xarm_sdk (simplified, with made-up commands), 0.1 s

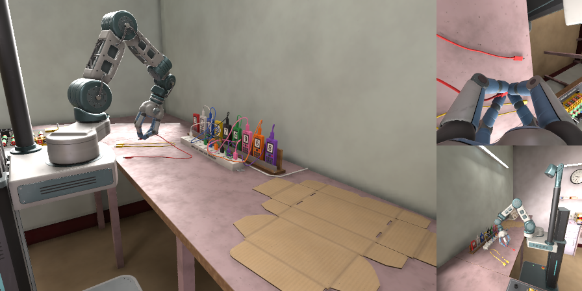R 363 270 82, -41 11 -90, -44 85 30, 3, tips 0 -13 152, 7 0 151, 0 9 152, -23 0 158. Base. Camera -42 -921 416, 54 79 -30, 83 -56 1
arm.set_servo_cartesian([362.7, 269.8, 82.1, 161.5, -17.7, -146.8])
arm.set_gripper_position(15)
arm.move_thumb(0.0, -12.9, 151.8)
arm.move_index(6.9, 0.0, 151.0)
arm.move_middle(0.0, 8.9, 152.5)
arm.move_ring(-23.1, 0.0, 157.8)
base.move(0.0, 0.0, 0.0)

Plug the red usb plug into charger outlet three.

arm.set_servo_cartesian([339.1, 273.9, 70.3, 153.7, -23.7, -146.8])
arm.set_gripper_position(0)
arm.move_thumb(0.0, 12.9, 133.6)
arm.move_index(-28.8, 0.0, 116.2)
arm.move_middle(0.0, -28.9, 115.5)
arm.move_ring(28.2, 0.0, 111.7)
